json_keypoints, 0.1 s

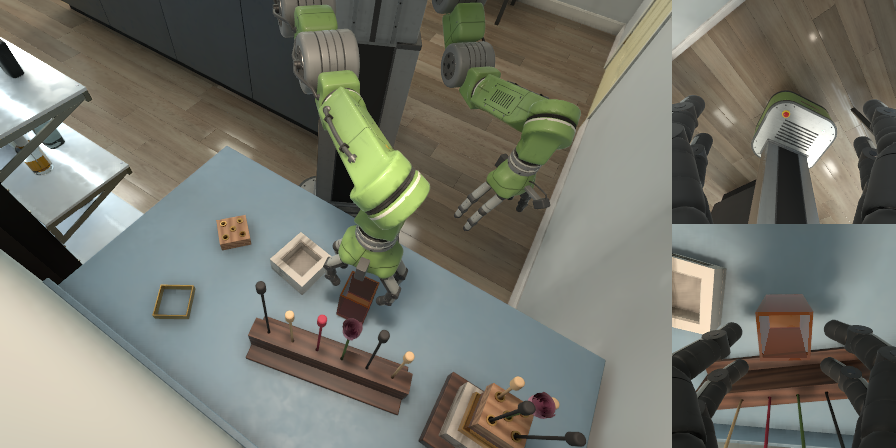R 650 -16 978, 0 0 -100, 36 93 0, 68, tips 18 -42 147, 18 42 147, -18 42 147, -18 -41 147. L 414 285 906, 0 0 -100, 44 -90 0, 126, tips 18 74 147, 18 -74 147, -18 -74 147, -18 74 147. Base. Camera 944 -91 1580, -56 3 -83, -5 100 7
{"right": {"points": [650.3, -15.9, 1098.0, 634.2, -56.8, 978.0, 665.9, 25.0, 978.0], "thumb": [18.4, -42.3, 146.7], "index": [18.4, 41.5, 146.8], "middle": [-18.4, 41.5, 146.8], "ring": [-18.4, -41.5, 146.8]}, "left": {"points": [414.0, 285.2, 1026.3, 446.1, 219.1, 906.6, 381.5, 350.1, 906.1], "thumb": [18.4, 74.0, 146.6], "index": [18.4, -74.1, 146.5], "middle": [-18.4, -74.1, 146.5], "ring": [-18.4, 74.1, 146.5]}, "base": [0.0, 0.0, 0.000]}

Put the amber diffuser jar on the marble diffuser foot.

{"right": {"points": [649.6, -15.6, 1076.7, 633.2, -56.6, 956.8, 665.6, 25.4, 956.7], "thumb": [18.4, -42.4, 146.7], "index": [18.4, 42.0, 147.6], "middle": [-18.4, 42.0, 147.6]}, "left": {"points": [415.5, 285.1, 1025.7, 447.3, 218.9, 905.9, 382.8, 350.0, 905.5]}, "base": [-0.1, 0.1, 0.000]}
